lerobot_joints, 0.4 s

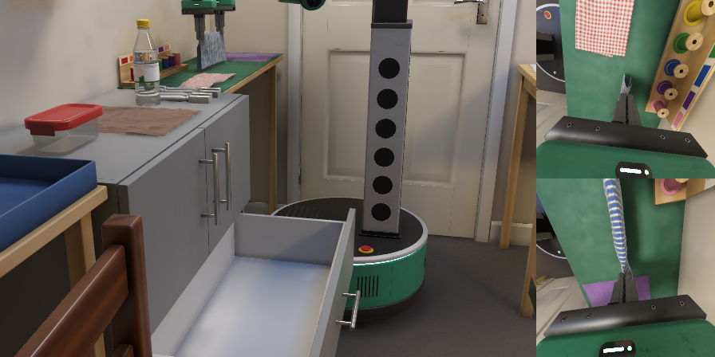R joints 17 20 -29 101 26 -105 121, 512 -198 921, 0 -1 -100, 100 1 0, 2. L joints 51 17 -81 88 54 -87 -20, 520 6 921, -1 0 -100, 100 1 -1, 2. Torso joints 848. Base. Camera -172 2040 1127, 21 -92 -32, -98 -22 0
{"right_j1.pos": 16.7, "right_j2.pos": 20.2, "right_j3.pos": -28.7, "right_j4.pos": 101.1, "right_j5.pos": 25.9, "right_j6.pos": -105.4, "right_j7.pos": 121.2, "right_grip.pos": 2, "left_j1.pos": 51.5, "left_j2.pos": 16.7, "left_j3.pos": -80.7, "left_j4.pos": 88.3, "left_j5.pos": 53.7, "left_j6.pos": -86.5, "left_j7.pos": -19.5, "left_grip.pos": 2, "t1.pos": 848.2, "forward.pos": 0.0, "left.pos": 0.0, "turn_left.pos": 0.0}

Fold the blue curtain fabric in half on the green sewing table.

{"right_j1.pos": 17.2, "right_j2.pos": 20.1, "right_j3.pos": -28.6, "right_j4.pos": 101.0, "right_j5.pos": 26.0, "right_j6.pos": -105.8, "right_j7.pos": 121.1, "right_grip.pos": 0, "left_j1.pos": 51.8, "left_j2.pos": 16.6, "left_j3.pos": -80.5, "left_j4.pos": 88.2, "left_j5.pos": 54.0, "left_j6.pos": -86.7, "left_j7.pos": -19.8, "left_grip.pos": 0, "t1.pos": 848.1, "forward.pos": 0.0, "left.pos": 0.0, "turn_left.pos": 0.0}
